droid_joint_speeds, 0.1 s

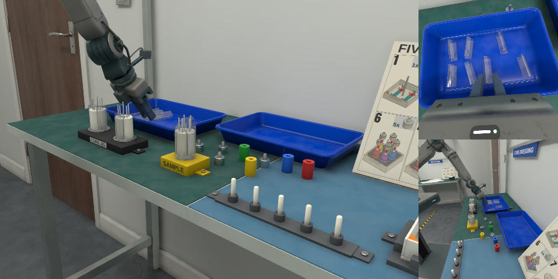R joints -38 51 -15 106 -15 -9 -145, 624 247 45, 53 13 -83, 22 -97 -1, 21. Torso joints 571. Base. Camera 210 -678 304, 53 79 -31, 83 -56 2

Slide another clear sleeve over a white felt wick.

[0.79, -0.55, 0.90, -0.17, -0.14, 1.35, 0.01, 0.83, -0.001, 0.000, 0.000, 0.00]
